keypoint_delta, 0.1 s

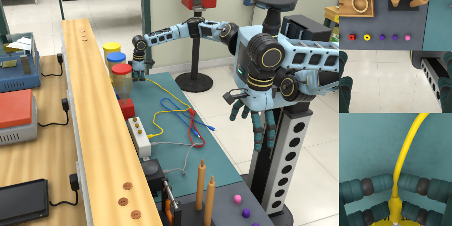R -172 873 1543, -12 99 -4, 31 0 -95, 0, tips 19 -8 107, 19 8 107, -19 12 107, -19 -12 107. L 217 523 676, 0 100 0, -32 0 95, 112, tips 19 66 131, 19 -66 131, -19 -66 131, -19 66 131. Base. Camera 1690, 0 57 82, 100 -1 0

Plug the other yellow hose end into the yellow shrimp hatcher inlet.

R500501498502499496499499504t499514488i500479478m500479479r500521479 L500500500 B500500500
